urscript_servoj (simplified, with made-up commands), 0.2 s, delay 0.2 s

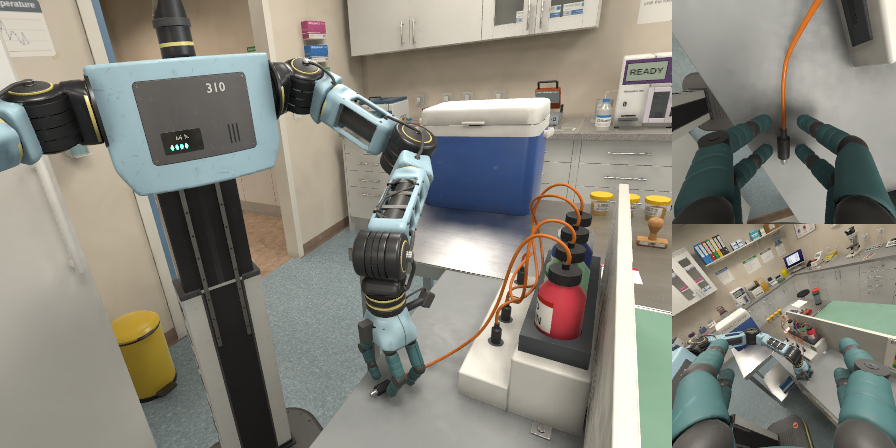R joints 72 48 -26 79 -52 91 -108, 508 -201 567, 7 96 -29, 89 -19 -41, 112, tips 19 -66 131, 19 66 131, -19 66 131, -19 -66 131. L joints 56 30 -82 82 60 -78 -127, 479 134 24, 0 3 -100, 100 -2 0, 25, tips 19 21 131, 19 -21 131, -19 -20 131, -19 21 131. Torso joints 876. Base. Camera 875 -164 491, -81 45 -37, 52 85 -10
right: servoj([1.2574, 0.8384, -0.4531, 1.3760, -0.9099, 1.5849, -1.8921])
right: rq_move(0)
right: set_thumb([0.019, -0.066, 0.131])
right: set_index([0.019, 0.066, 0.131])
right: set_middle([-0.019, 0.066, 0.131])
right: set_ring([-0.019, -0.066, 0.131])
left: servoj([0.9756, 0.5222, -1.4300, 1.4387, 1.0534, -1.3679, -2.2178])
left: rq_move(197)
left: set_thumb([0.019, 0.021, 0.131])
left: set_index([0.019, -0.021, 0.131])
left: set_middle([-0.019, -0.020, 0.131])
left: set_ring([-0.019, 0.021, 0.131])
set_torso([0.876])
set_base([0.000, 0.000, 0.0000])

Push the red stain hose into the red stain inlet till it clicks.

right: servoj([1.2582, 0.8369, -0.4540, 1.3729, -0.9105, 1.5857, -1.8935])
left: servoj([0.9607, 0.5104, -1.4351, 1.4120, 1.0412, -1.3469, -2.2157])
left: set_thumb([0.019, 0.022, 0.131])
set_base([0.000, 0.000, 0.0001])
